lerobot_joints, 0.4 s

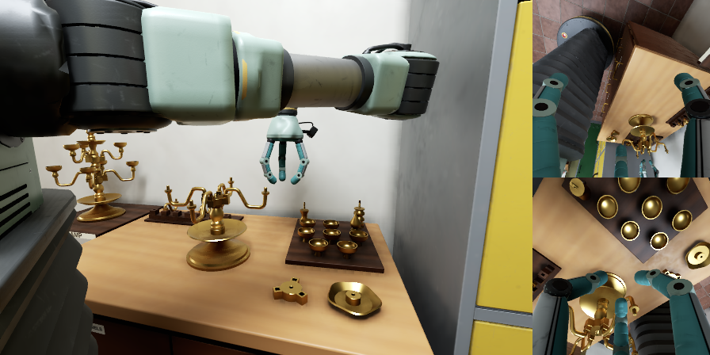R joints 88 99 -75 108 -128 128 -7, 287 -553 1086, -2 5 -100, -88 47 4, 41, tips 0 -29 146, 25 14 147, -25 14 146. L joints 89 30 -64 106 -116 125 40, 429 72 1154, -14 -28 -95, 99 4 -15, 142, tips 0 82 147, 71 -41 147, -71 -41 147. Torso joints 430. Base. Camera -235 -218 1198, 86 -47 -18, -48 -87 -2
{"right_j1.pos": 88.1, "right_j2.pos": 98.5, "right_j3.pos": -75.3, "right_j4.pos": 108.2, "right_j5.pos": -128.3, "right_j6.pos": 128.2, "right_j7.pos": -6.8, "right_grip.pos": 29, "right_thumb_x.pos": 0.0, "right_thumb_y.pos": -28.8, "right_thumb_z.pos": 146.2, "right_index_x.pos": 24.7, "right_index_y.pos": 14.3, "right_index_z.pos": 146.6, "right_middle_x.pos": -24.6, "right_middle_y.pos": 14.0, "right_middle_z.pos": 146.3, "left_j1.pos": 88.7, "left_j2.pos": 30.2, "left_j3.pos": -64.1, "left_j4.pos": 105.8, "left_j5.pos": -116.2, "left_j6.pos": 124.8, "left_j7.pos": 40.0, "left_grip.pos": 100, "left_thumb_x.pos": 0.0, "left_thumb_y.pos": 82.0, "left_thumb_z.pos": 146.6, "left_index_x.pos": 71.1, "left_index_y.pos": -41.0, "left_index_z.pos": 146.5, "left_middle_x.pos": -71.1, "left_middle_y.pos": -41.0, "left_middle_z.pos": 146.5, "t1.pos": 430.4, "forward.pos": 0.0, "left.pos": 0.0, "turn_left.pos": 0.0}

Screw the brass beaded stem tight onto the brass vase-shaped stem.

{"right_j1.pos": 72.1, "right_j2.pos": 99.2, "right_j3.pos": -69.3, "right_j4.pos": 82.4, "right_j5.pos": -124.7, "right_j6.pos": 115.5, "right_j7.pos": -77.3, "right_grip.pos": 29, "right_thumb_x.pos": 0.0, "right_thumb_y.pos": -28.9, "right_thumb_z.pos": 146.2, "right_index_x.pos": 24.7, "right_index_y.pos": 14.4, "right_index_z.pos": 146.6, "right_middle_x.pos": -24.7, "right_middle_y.pos": 14.2, "right_middle_z.pos": 146.3, "left_j1.pos": 88.6, "left_j2.pos": 30.3, "left_j3.pos": -64.1, "left_j4.pos": 105.8, "left_j5.pos": -116.3, "left_j6.pos": 124.7, "left_j7.pos": 39.9, "left_grip.pos": 100, "left_thumb_x.pos": 0.0, "left_thumb_y.pos": 82.0, "left_thumb_z.pos": 146.6, "left_index_x.pos": 71.1, "left_index_y.pos": -41.0, "left_index_z.pos": 146.5, "left_middle_x.pos": -71.1, "left_middle_y.pos": -41.0, "left_middle_z.pos": 146.5, "t1.pos": 431.5, "forward.pos": 0.1, "left.pos": 0.1, "turn_left.pos": 0.0}
